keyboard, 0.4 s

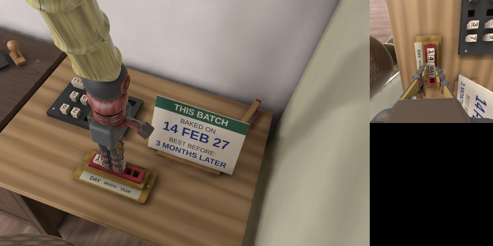R -106 716 425, 0 100 -2, 33 2 95, 19. Camera 785, 7 79 61, 100 -8 0

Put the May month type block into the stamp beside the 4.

> f1 x19
